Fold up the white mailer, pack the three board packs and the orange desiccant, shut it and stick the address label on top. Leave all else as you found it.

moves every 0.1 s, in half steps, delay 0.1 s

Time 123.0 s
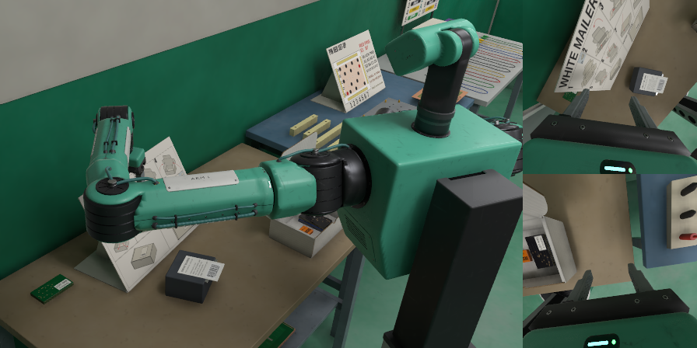C532 R613756682488599508558500581067e700689632 L428714563504599516597500477076e447657464

L391498451500518502500
L391498451500518502500
L391498453500520502500
L396506456500520502500
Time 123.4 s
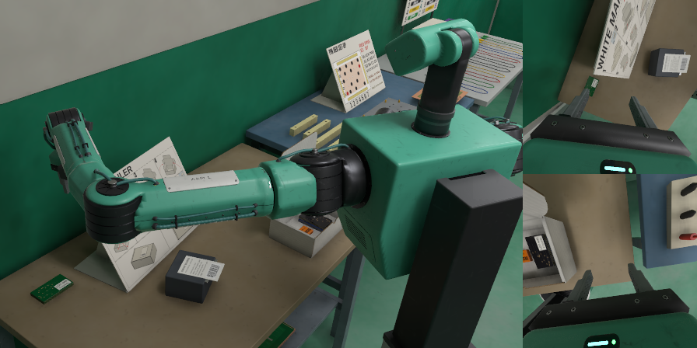C532 R613756682488599508558500581067e700689632 L403714553507599516593500463076e448657464

L414538464500518502500
L435572472500518502500e488514537
L467600486500520502500e488514537
L491614495500518502500
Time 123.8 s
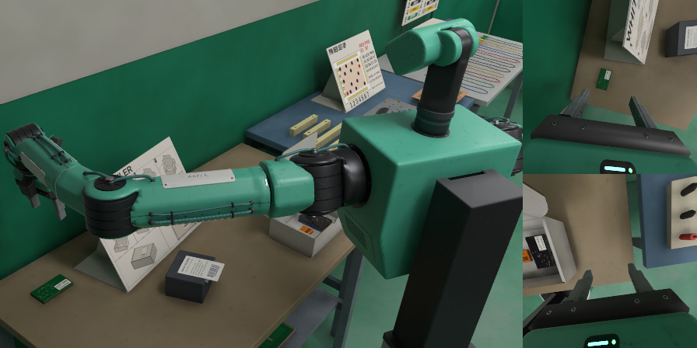C532 R613756682488599508558500581067e700689632 L386725546509598515587499450076e446659470

L502618500500512502500
L506618501500506502500
L504614498
L502604498
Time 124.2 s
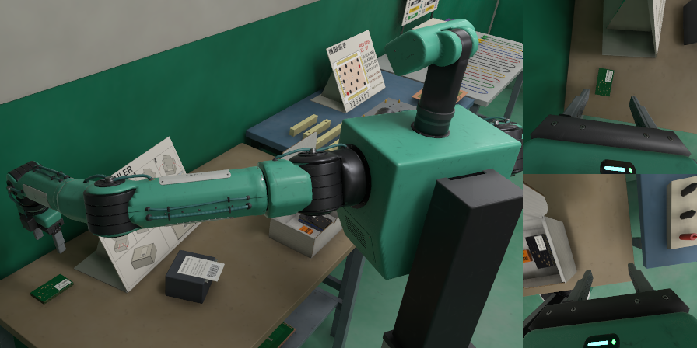C532 R613756682488599508558500581067e700689632 L385751546510599514583500443076e444665477

L502566498
L504526498
L504502498
hold
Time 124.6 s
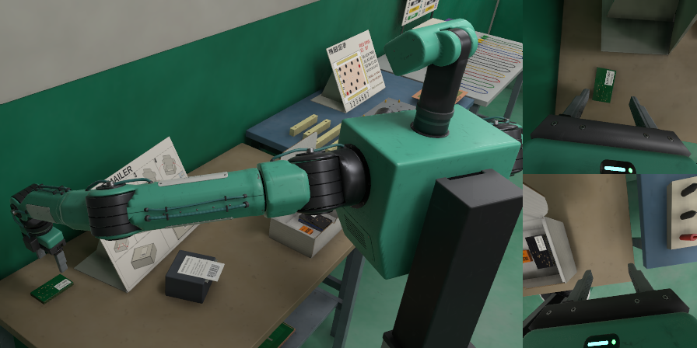C532 R612756682488599508558500581067e700689632 L385764545510599514583500444076e444670482

hold
hold
hold
L502498498
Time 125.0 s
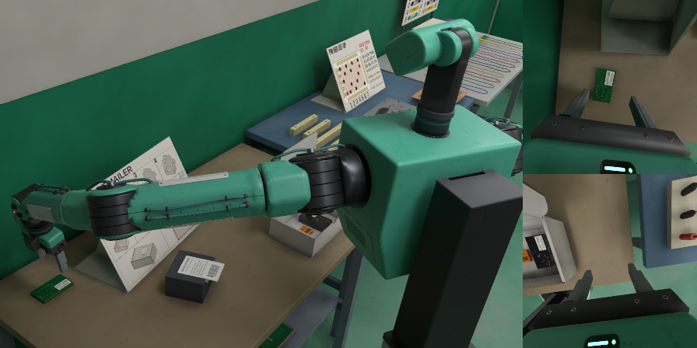C532 R613756682488599508558500581067e700689632 L386764546510599514583500444076e444671482

L504498498
L506496501
hold
hold
hold
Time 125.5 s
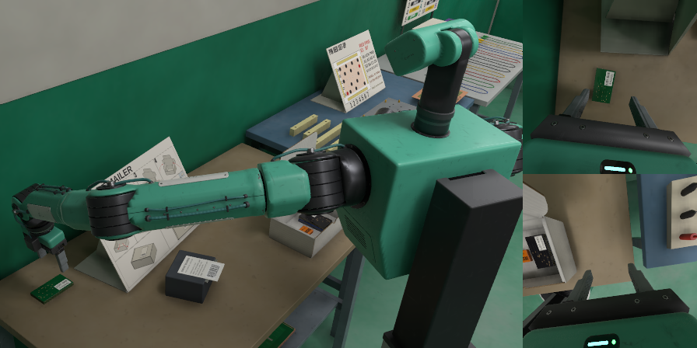C532 R613756682488599508558500581067e700689632 L386764546510599514583500444076e444670482

L494522503
L487548509
L487562511
L491560507
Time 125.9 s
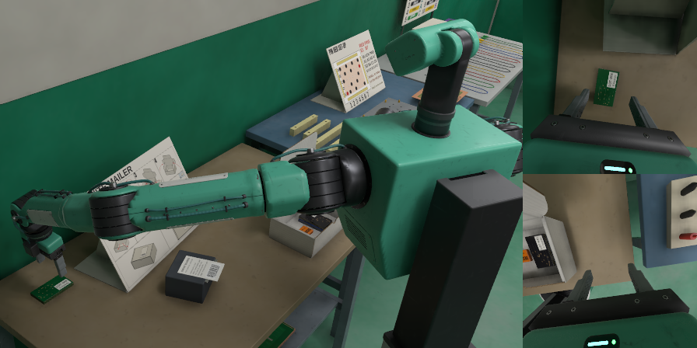C532 R613756682488599508558500581067e700689632 L384771547510598514583500444076e444674486

L498562502e507540547
L502562498e507542547
L502552498e511538540
L502538498
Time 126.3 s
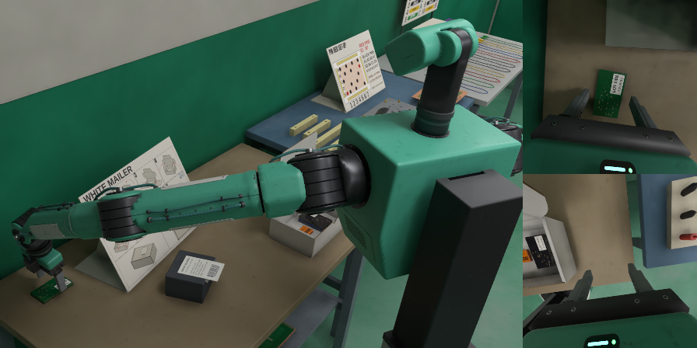C532 R613756682488599508558500581067e700689632 L383785547510598514583499444076e445683495

L502520500
L502508500
L502500498
hold
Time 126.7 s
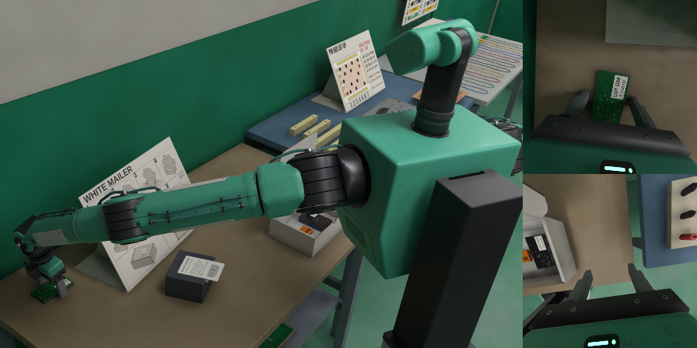C532 R613756682488599508558500581067e700689632 L383790548510598514583500444076e447688499

L502498498500500500470
hold
hold
hold
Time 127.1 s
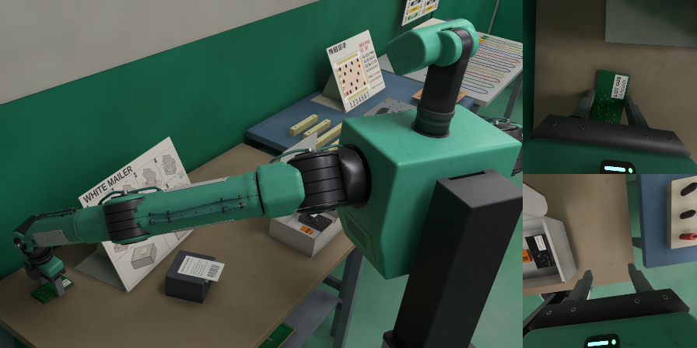C532 R613756682488599508558500581067e700689632 L383790548510598514583499444056e447688500

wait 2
L504486498
L504468498
L502428498
L502392498
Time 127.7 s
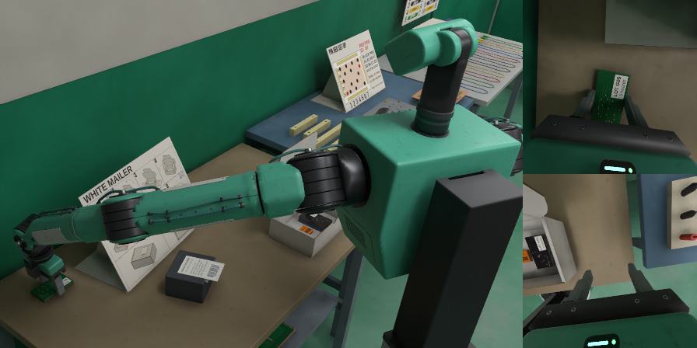C532 R612757682488599508558500581067e700689632 L383787548510599514583500444055e446685497

L502374496500492500500
L504374498500484498500
L502376500500482498500e499446458
L502376500502482500500e498448462
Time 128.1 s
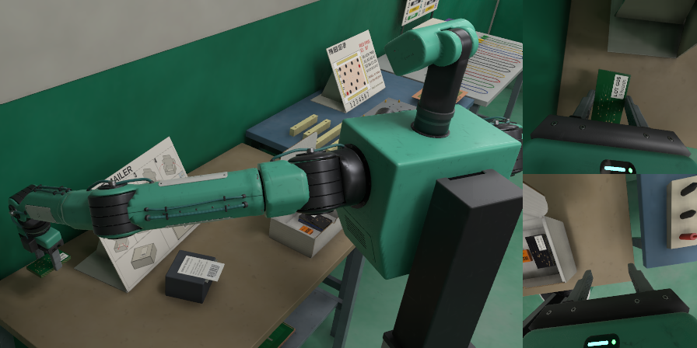C532 R613756682488599508558500581067e700689632 L383763548509599514586500449055e444672484

L502378500500482500500
L504376498500482498500
L506378501500482498500
L514382504500482500500
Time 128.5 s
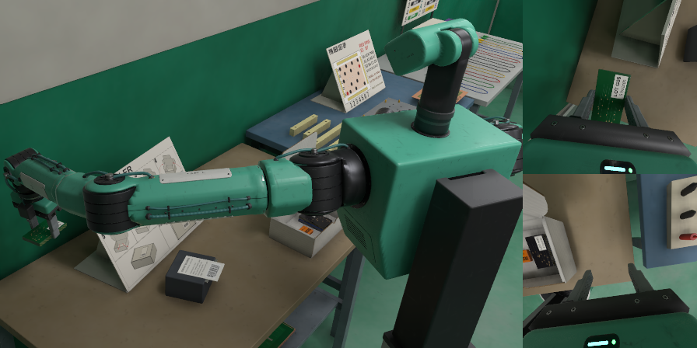C532 R613756682488599508558500581067e700689632 L383737548507599516592500461055e444662475

L545404515500482500500
L579432529500482498500
L602464538500482498500
L612488543500482498500
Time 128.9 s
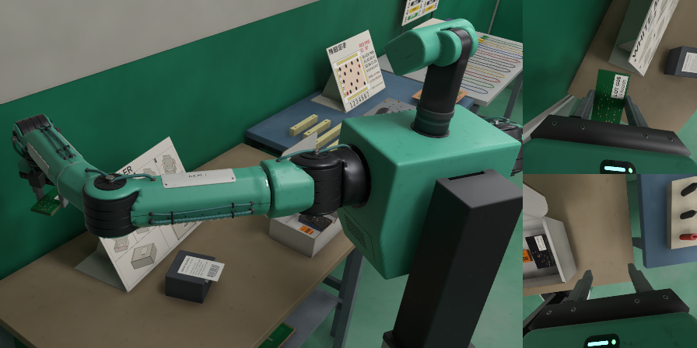C532 R613756682488599508558500581067e700689632 L391717551504599516597500474055e446658468

L613498546500482498500
L616500544500482498500
L616500544500482498500
L618498544502482498500
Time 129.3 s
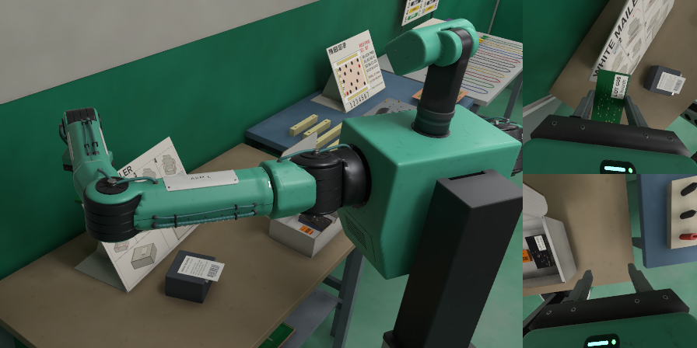C532 R613756682488599508558500581067e700689632 L415715561502599517599500488055e447657464

L617498546502482498500
L616500544500482500500
L616500544498482500500
L616498544500482498500e484508554
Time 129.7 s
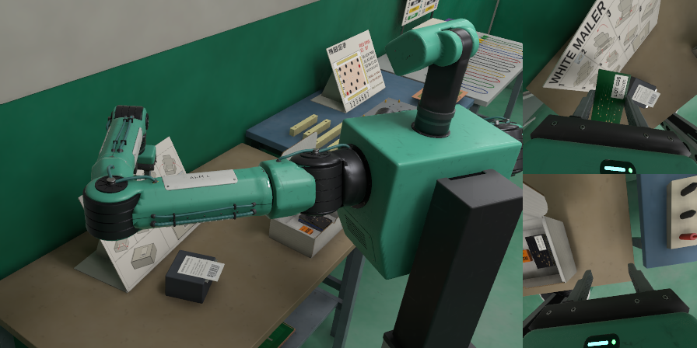C532 R613756682488599508558500581067e700689632 L439715570499598517600501502055e446658468

L616496544500482498500e484506565
L614496544500482498500e485508575
L614498542500482498500
L614498542500482500500
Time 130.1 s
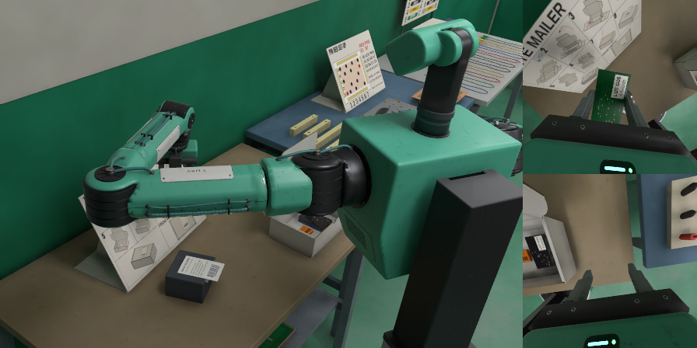C532 R613756682488599508558500581067e700689632 L464715580497599517599500516055e443660480

L614498542500482500500
L614498544500482498500
L612498543500482498500e506512618
L614498542500482500500
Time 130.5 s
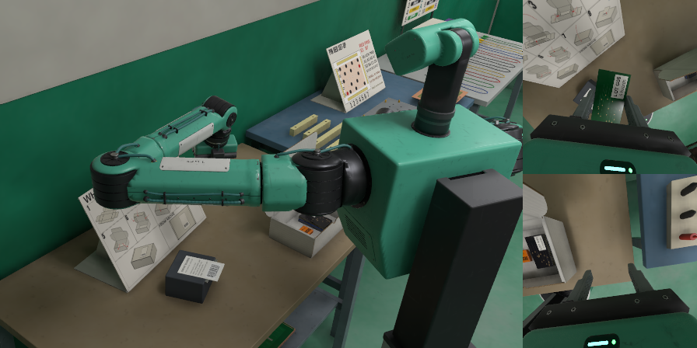C532 R613757682488599508558500581067e700689632 L488715590495599516596500530055e442664502

L612498541500482500500
L612498541502482500500
L612498541502482500500e545512628
L614498542500482498500e555508627
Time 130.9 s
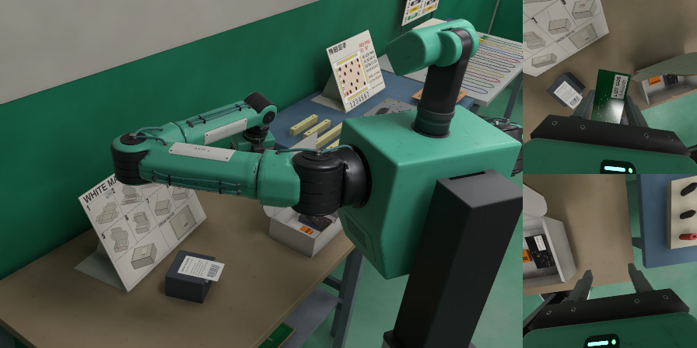C532 R613757682488599508558500581067e700689632 L512715599492598516590500543055e447667529

L612496541500480498500e568508625
L610498541500480500500e575510618
L607498549500482500500e582508610
L602498558502482500500e587506601
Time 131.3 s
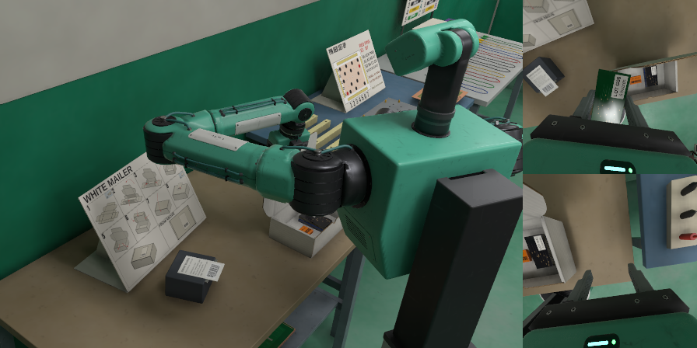C532 R613757682488599508558500581067e700689632 L536715609490599514583500555055e461668556

L590498571502482498500e590502589
L579496582502482498500
L572496589502482498500
L568500593502482500500
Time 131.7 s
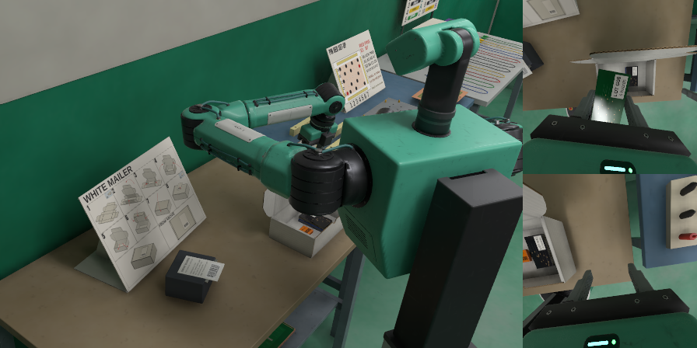C532 R613757682488599508558500581067e700689632 L557715625488599512575501566055e481669576

L560520588502482500500
L553544577502482498500
L531578548502482498500e556536521
L510604519502484500500e530550504
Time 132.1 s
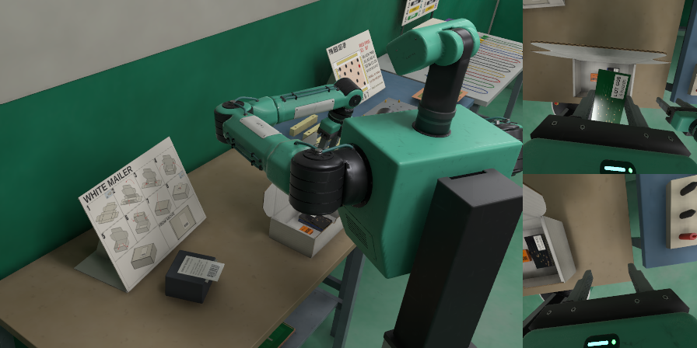C532 R613757682488599508558500581067e700689632 L571720644487599510565501576055e500671588

L496616504502490498500e513562491
L494620497502496498500e510564487
L494616497e514558488
L496606498e517552490
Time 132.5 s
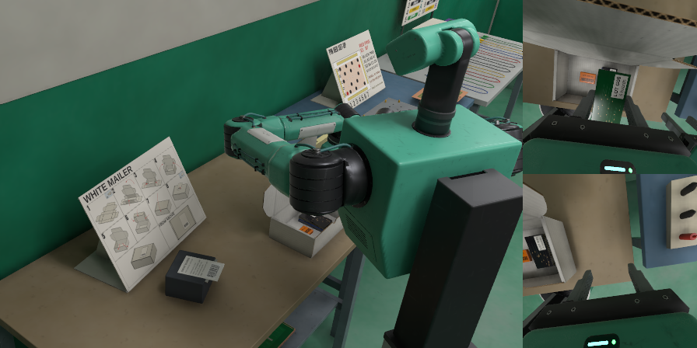C532 R613756682488599508558500581067e700689632 L573744646486599510558500582055e505683587

L496568498
L496528496
hold
hold
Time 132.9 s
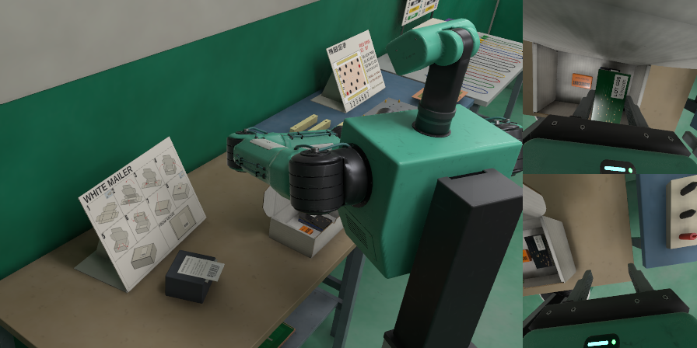C532 R613757682488599508558500581067e700689632 L573760646486598510558500581055e507690585

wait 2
L498498498
hold
L496498496
L495498495
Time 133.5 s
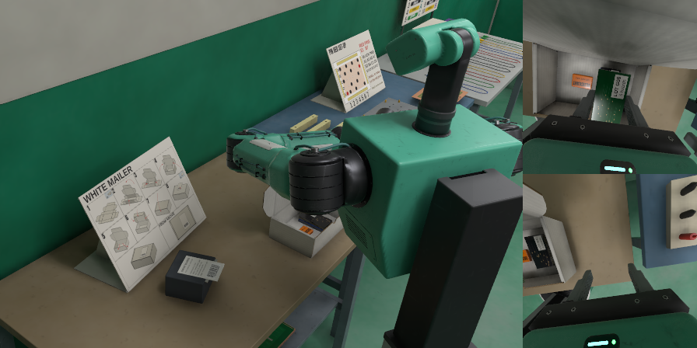C532 R613757682488599508558500581067e700689632 L572760646486599510558500581055e507690585

hold
hold
hold
R489458511500476496500 L502534496
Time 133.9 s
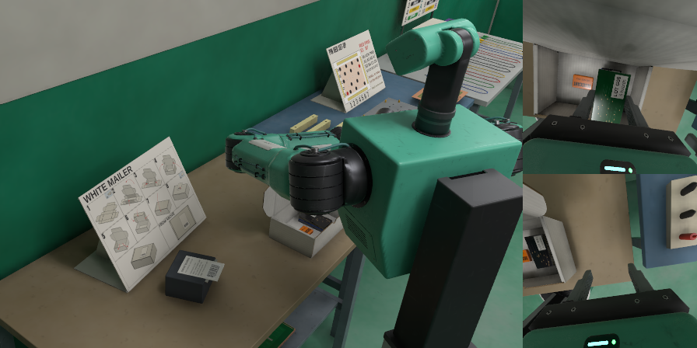C532 R613757682488599508558500581067e700689632 L572760646486599510558500581055e506691585

R475420525499452494500 L503570494
R464404530499444494500 L498582496
R459408525499442492473 L498576498e523534493
R450412518499442492500 L500560498e523524497
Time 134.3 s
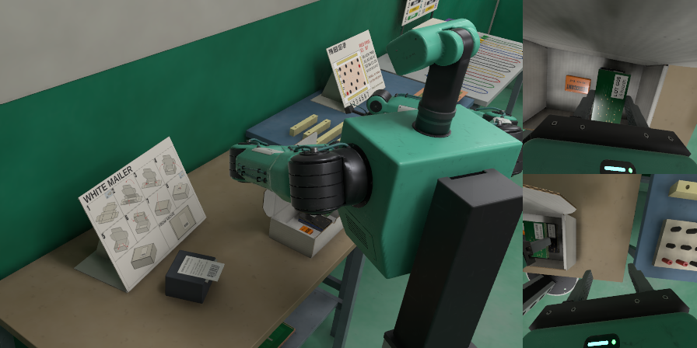C532 R608741688490599504528499596065e695684637 L572775646486599510558500581055e509697583

R440416513499444494500 L500542496
R431426506499444494500 L498520496
R422432499501442494500 L498508498500500500512
R414440492501442494500 L498502498
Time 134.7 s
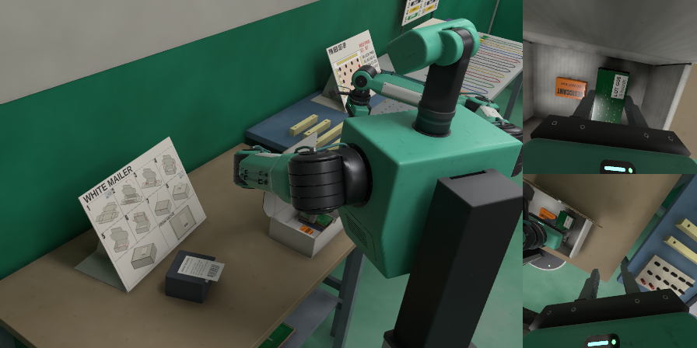C532 R594724690494600499484500599040e681676644 L572783646486599510558500581055e512701582

R421448491501448494500
R451468492500468496500
R482488496
hold
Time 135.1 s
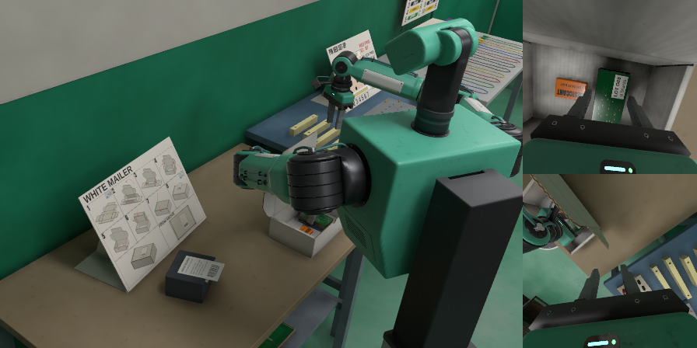C532 R581716689498600498455501589040e665671647 L572784646486599510558500581067e512701582

hold
R500498496
hold
hold
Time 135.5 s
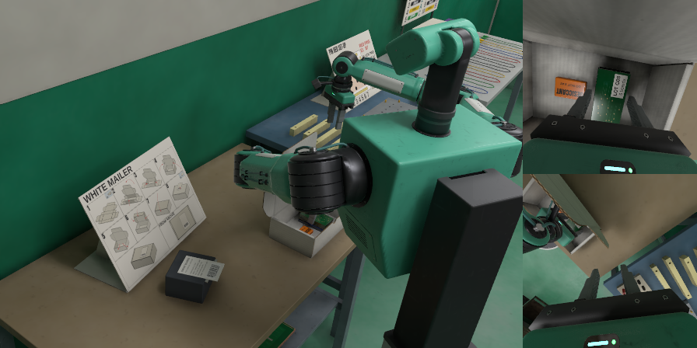C532 R581716689498600498455500589040e665671647 L572784646486599510558500581067e513701582

hold
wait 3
R496496496 L500498496
R495496495
L500498498
